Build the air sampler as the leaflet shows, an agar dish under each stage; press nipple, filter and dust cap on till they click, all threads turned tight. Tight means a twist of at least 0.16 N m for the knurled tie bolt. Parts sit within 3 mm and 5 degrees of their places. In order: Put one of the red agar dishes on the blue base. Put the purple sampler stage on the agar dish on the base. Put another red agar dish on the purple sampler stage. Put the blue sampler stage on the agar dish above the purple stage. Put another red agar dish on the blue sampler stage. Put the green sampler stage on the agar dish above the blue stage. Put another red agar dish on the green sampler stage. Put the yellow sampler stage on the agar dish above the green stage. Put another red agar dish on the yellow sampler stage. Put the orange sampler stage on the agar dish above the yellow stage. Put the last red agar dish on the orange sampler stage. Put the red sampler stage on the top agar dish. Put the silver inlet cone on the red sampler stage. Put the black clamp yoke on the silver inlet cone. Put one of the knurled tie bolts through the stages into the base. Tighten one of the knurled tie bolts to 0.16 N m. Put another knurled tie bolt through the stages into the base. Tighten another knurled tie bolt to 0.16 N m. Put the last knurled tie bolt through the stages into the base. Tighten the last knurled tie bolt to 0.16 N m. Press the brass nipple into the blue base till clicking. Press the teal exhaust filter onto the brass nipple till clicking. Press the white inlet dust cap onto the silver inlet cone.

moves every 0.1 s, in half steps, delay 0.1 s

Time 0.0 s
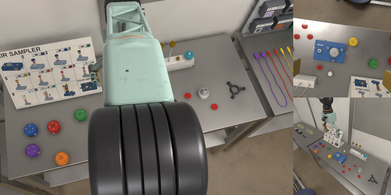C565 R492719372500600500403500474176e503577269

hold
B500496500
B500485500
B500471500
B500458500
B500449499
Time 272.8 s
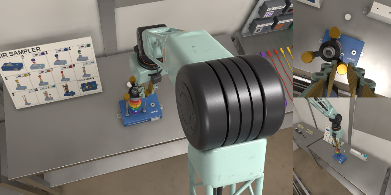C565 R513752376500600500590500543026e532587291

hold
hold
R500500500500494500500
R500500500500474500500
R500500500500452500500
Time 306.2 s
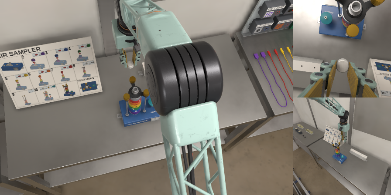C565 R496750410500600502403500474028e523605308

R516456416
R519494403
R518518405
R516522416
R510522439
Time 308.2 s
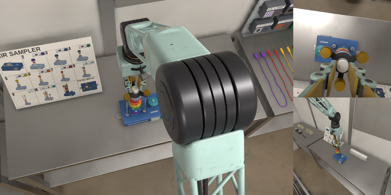C565 R501753381500600500403500474028e525592295

R500512500
hold
hold
R500508500
R500504500
R500500500
R500498500
R500496500
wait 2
R500500500
hold
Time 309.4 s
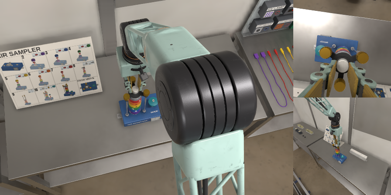C565 R501753381500600500403500474028e525592295

hold
hold
R500500500500500500510
R500500500500500500507
hold
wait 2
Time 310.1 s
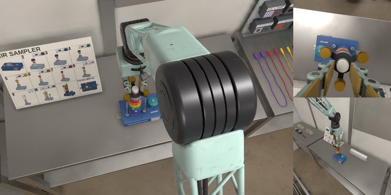C565 R501753381500600500403500474035e525592295

hold
R500486500
R500470498
R505452483
R510446464500500500540
R516446442500500500540
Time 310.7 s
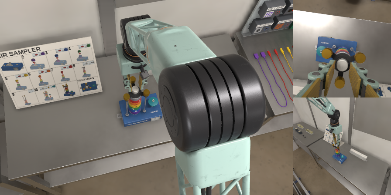C565 R502744377500600501403500474035e527586288

R520456427498500500540
R520468427498500500540
R518478438498500498531
R510486456496500499500
R505494473
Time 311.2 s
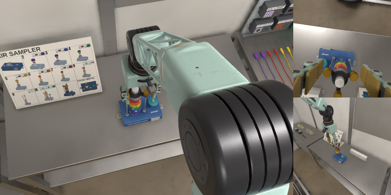C565 R507736361500600502403500474090e531575273

R504498487
hold
hold
R500502502
hold
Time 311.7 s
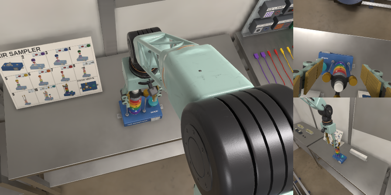C565 R507736359500600500403500474090e531575273

hold
hold
hold
hold
hold
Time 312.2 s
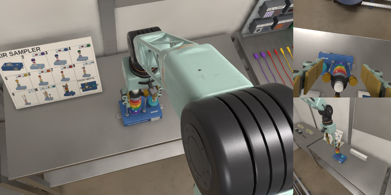C565 R507736359500600500403500474090e531575273

hold
hold
hold
hold
hold
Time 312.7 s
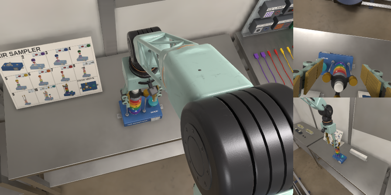C565 R507736359500600500403500474090e531575273

done
